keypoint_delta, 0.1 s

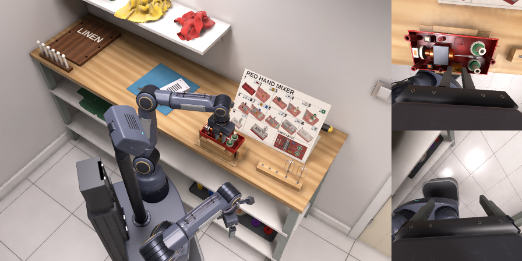R 89 1417 652, 0 100 0, 29 0 -96, 110. L 80 1373 1033, -1 100 0, 81 1 -58, 23. Base. Camera 1484, -2 79 62, 100 2 0

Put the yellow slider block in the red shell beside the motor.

R500500500 L500504501495499503505499496 B500500500
